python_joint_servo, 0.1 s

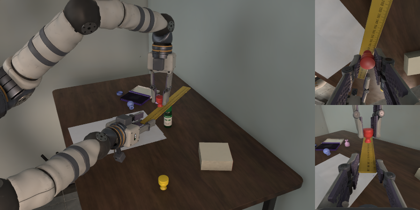R joints 105 -21 80 67 23 7 -117, 367 396 100, 13 97 -23, 99 -13 0, 33. L joints 159 10 -60 79 41 -80 -151, 380 491 142, 2 -17 -98, 99 12 0, 26. Torso joints 369. Camera 704 -320 589, -33 81 -48, 93 38 -1
right.servo_j([1.838, -0.363, 1.389, 1.171, 0.408, 0.123, -2.036])
right.gripper.move(0.033)
left.servo_j([2.772, 0.182, -1.044, 1.376, 0.708, -1.395, -2.638])
left.gripper.move(0.026)
torso.move(0.369)

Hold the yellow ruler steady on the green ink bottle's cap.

right.gripper.move(0.027)
left.gripper.move(0.022)
